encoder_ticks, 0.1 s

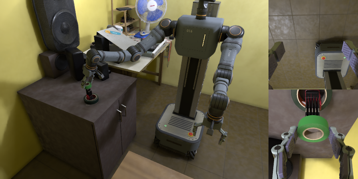R joints 48 32 57 0 -100 -112, 581 -566 825, 1 -39 -92, 100 -1 1, 60. L joints 50 0 54 0 -104 0, 641 216 760, 0 0 -100, 0 -100 0, 106. Torso joints 585. Camera 1325 172 1446, -74 -38 -56, -46 89 -1
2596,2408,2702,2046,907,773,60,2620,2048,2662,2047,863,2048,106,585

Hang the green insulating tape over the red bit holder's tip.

2525,2442,2798,2119,919,819,50,2620,2047,2663,2047,863,2048,106,585
